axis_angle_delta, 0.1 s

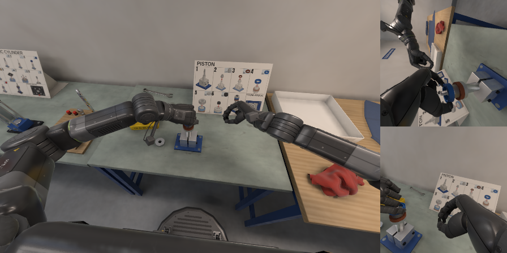R 482 -107 207, 21 54 -82, 95 8 29, 11, tips 15 33 124, 23 57 125, 7 61 125, -10 43 56, -22 42 51. L 472 54 190, 66 -8 -74, 12 99 0, 28, tips 16 -17 124, 16 -75 125, 6 -45 62, -10 -43 56, -22 -42 51. Base. Head 6 50. Camera 75 7 640, 62 6 -78, 10 -100 0

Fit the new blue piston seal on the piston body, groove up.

right position: 0.0 0.0 0.0; gripper: 0.0; thumb: 0.1 1.5 -0.5; index: -0.1 -0.5 -0.2; middle: -0.1 -1.0 -0.4; ring: 0.0 0.0 0.0; little: 0.0 0.0 0.0
left position: 0.0 0.1 -0.4; rotation: 0.00 0.01 1.00 4.5; gripper: 1.3; thumb: 0.1 -1.8 -0.3; index: 0.2 1.7 -0.3; middle: 0.0 0.0 0.0; ring: 0.0 0.0 0.0; little: 0.1 0.1 0.0
base: 0.0 0.0 0.0
